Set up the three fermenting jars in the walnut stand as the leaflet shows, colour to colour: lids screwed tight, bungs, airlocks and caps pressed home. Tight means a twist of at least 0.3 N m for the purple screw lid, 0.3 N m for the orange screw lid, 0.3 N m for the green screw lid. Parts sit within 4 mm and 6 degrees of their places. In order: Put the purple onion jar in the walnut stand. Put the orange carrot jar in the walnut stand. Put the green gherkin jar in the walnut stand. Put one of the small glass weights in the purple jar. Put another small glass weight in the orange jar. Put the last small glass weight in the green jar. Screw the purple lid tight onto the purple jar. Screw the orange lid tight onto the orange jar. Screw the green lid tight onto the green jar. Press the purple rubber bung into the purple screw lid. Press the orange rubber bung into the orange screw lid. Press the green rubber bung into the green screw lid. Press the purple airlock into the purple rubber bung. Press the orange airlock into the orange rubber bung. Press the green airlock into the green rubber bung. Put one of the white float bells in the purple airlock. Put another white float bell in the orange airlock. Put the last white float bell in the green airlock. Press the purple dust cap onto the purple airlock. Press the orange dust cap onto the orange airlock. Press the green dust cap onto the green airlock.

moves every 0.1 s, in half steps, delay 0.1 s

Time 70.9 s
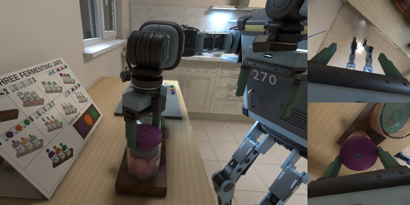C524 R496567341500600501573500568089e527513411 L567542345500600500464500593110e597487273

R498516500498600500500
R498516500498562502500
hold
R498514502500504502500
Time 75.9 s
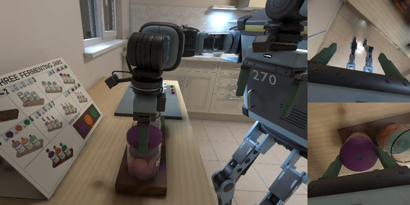C524 R496568342499600501512499599086e527513411 L567542345500600500464500593110e597487273

R502524498498530498500
hold
hold
R502512498498506500500
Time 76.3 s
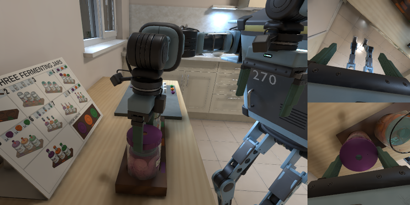C524 R496568342499600501527499596086e527514411 L567542345500600500464500593110e597487273

R502504498498506500517
R502502498
hold
R500498500498500500500
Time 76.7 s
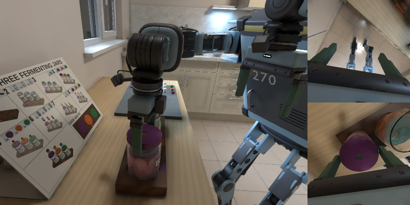C524 R496569341500600500530500596103e527514412 L566542345500600500464500593110e597487273

R500496500
R498478500
R500456502500496500500
R500438512500484500500e493462509
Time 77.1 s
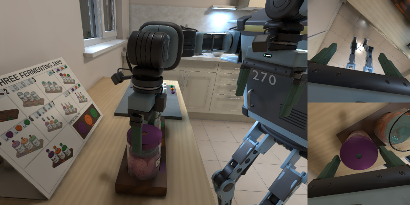C524 R496563341500600500528500596103e527511412 L566542345500600500464500593110e597487273

R501430526500474500500e486458529
R502434549500470500500
R503448569502466498500
R501466585502466498500
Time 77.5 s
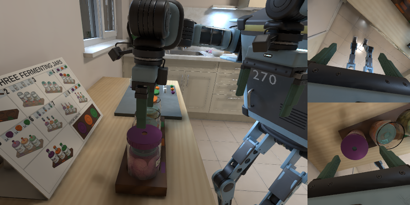C524 R497550349499600499509501600103e522504423 L566542345500600500464500593110e597487273

R504482593500466500500
R504496599500464500500e475502602
R504506599502464498500e485504603
R504514597502464498500
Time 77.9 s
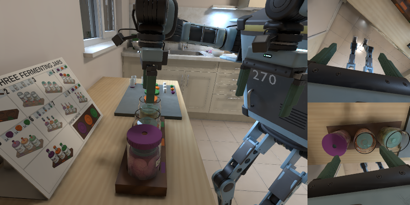C524 R497547372499600499479500598103e517504446 L566542345500600500464500593110e597487273

R504520595502464498500
R504524595500464498500
R504528595500464498500
R504532595502464498500
